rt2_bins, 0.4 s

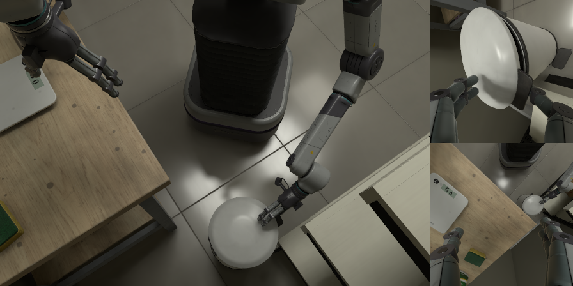R 611 -239 1118, 0 0 -100, 0 100 0, 126, tips 0 -75 146, 12 74 147, -12 74 147. L 650 221 397, 54 -43 -72, -44 59 -68, 79, tips 0 49 146, 12 -47 147, -12 -47 147. Camera 879 70 1654, -35 -7 -94, -20 98 0

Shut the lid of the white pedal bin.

0 128 128 128 128 128 128 0 128 128 128 128 128 128 128 128 128 118 141 114 129 126 128 96 128 127 128 128 128 128 128 128 128
